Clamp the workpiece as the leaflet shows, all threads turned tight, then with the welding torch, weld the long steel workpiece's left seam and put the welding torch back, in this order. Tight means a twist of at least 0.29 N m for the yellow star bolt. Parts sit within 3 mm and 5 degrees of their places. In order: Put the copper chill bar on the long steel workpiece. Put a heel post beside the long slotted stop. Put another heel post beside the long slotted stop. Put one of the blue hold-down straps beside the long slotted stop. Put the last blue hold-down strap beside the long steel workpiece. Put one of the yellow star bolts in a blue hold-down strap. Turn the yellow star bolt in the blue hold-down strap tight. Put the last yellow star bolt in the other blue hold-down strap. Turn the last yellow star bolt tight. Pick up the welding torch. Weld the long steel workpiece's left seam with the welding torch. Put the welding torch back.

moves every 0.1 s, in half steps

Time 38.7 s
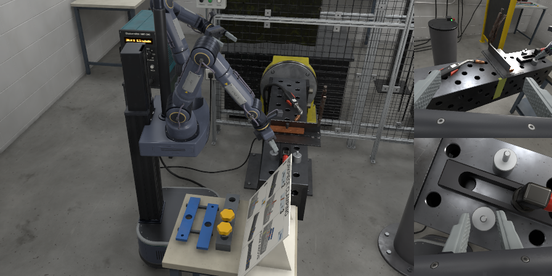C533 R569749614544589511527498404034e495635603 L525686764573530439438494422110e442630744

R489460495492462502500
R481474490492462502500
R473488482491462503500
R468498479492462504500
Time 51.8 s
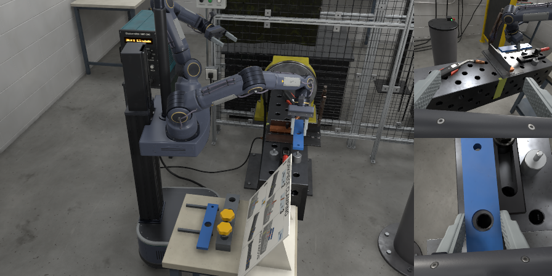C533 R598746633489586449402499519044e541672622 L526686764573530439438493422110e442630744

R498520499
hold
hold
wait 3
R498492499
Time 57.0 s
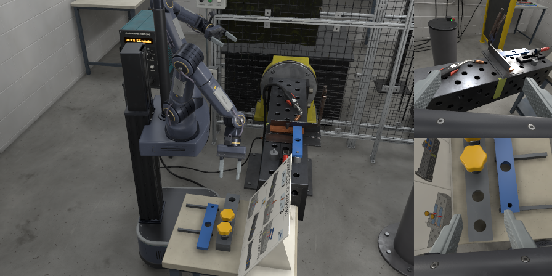C533 R516754563490586451402499518055e480637590 L525686764573530439438494422110e442630744

R445532413
R445532413e486516474
R444532415e488518471
R445530416
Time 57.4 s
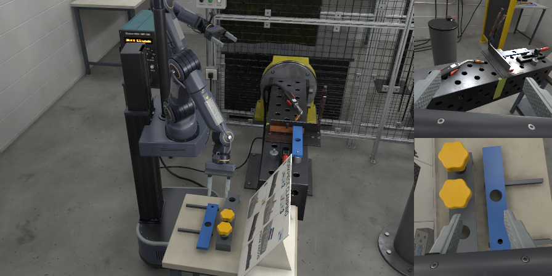C533 R505761544490587451402499518055e477640585 L525686764573530439438494422110e442630744

R451528422
R460524438
R471516460
R485506478
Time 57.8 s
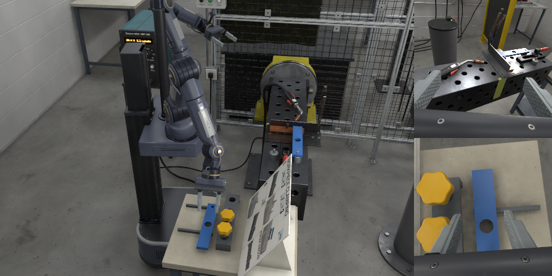C533 R496766531490587451402499518055e477644580 L525686763573530439438494422110e442630744

hold
hold
hold
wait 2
R502500504
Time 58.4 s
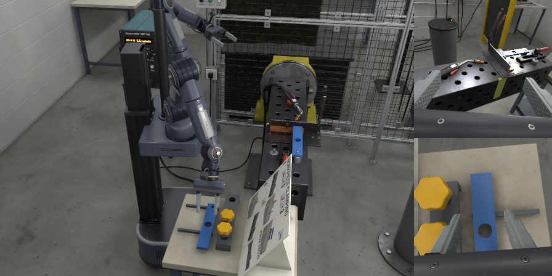C533 R496766530490587451402499518055e477644580 L525686764573530439438494422110e442630744

hold
hold
hold
R499514504501500498500
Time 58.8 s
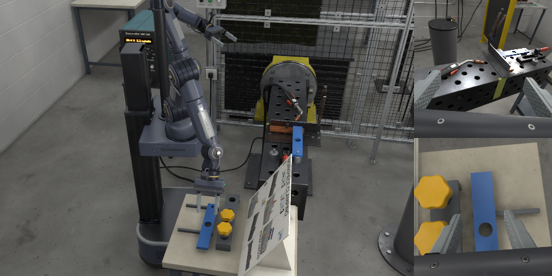C533 R496766531490587451402499518055e477644580 L525686764573530439438494422110e442630744

R501532510
R502552516504500498500
R502566518
R502568516504500498500
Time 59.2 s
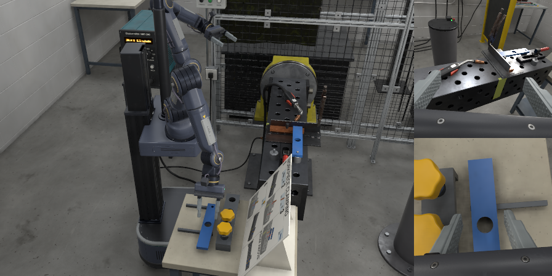C533 R496774533491588453402500518055e480650573 L525686764573530439438494422110e442630744

R502566511
R501550506
R499534504
R499516502500500500500
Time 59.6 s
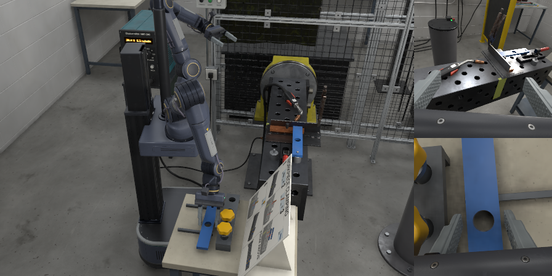C533 R497787535492588454402500518055e482660566 L525686763573530439438494422110e442630744

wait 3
R499500502500500500460
R499500502500500500460
R499498502500500500460
R500498500
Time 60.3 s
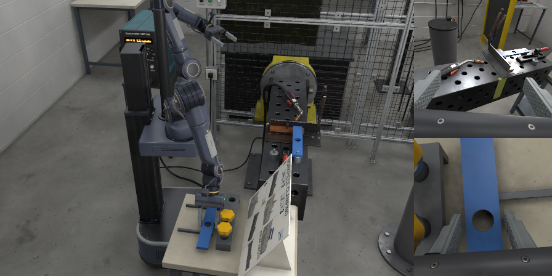C533 R496788535492588454402500518055e482660566 L525686763573530439438494422110e442630744

hold
R500500500500500500460
R500500500500500500490
R500500500500500500490
R500500500500500500490
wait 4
R500476500e490480512
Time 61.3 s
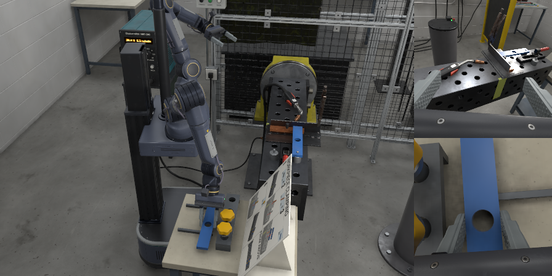C533 R496788535492588454402500518044e482660566 L525686764573530439438494422110e442630744

R499450502500504500500
R497428498497516501500
R498416503497528501500
R498418503498536499500
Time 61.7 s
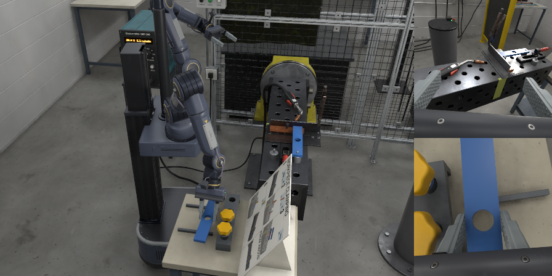C533 R496779535488589455403500525044e481651573 L525686763573530439438494422110e442630744

R498426506498538499500
R502438511497538501500
R511444519497538501500
R518454531500536500500
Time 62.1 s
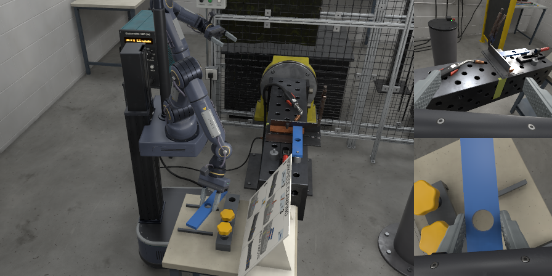C533 R497764537475588460416500554044e479644581 L525686763573530439438494422110e442630744

R524458540500536500500
R528460545500538500500
R530462546497538501500
R531464547497538501500
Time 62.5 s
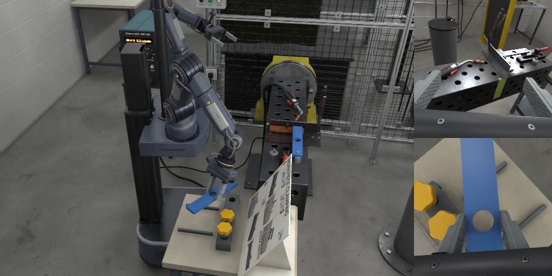C533 R501758544466589468431500572044e481642584 L525686763573530439438494422110e442630744

R530464546500536500500
R530464546500536500500
R530464546500536500500
R531464547499538502500
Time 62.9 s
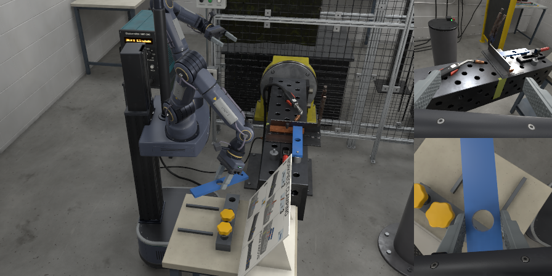C533 R509751555458589480456500590044e483641585 L525686763573530439438494422110e442630744

R531464547497538501500
R531466547498536499500
R530466549500536500500e507502497
R530470549500536500500e509504497
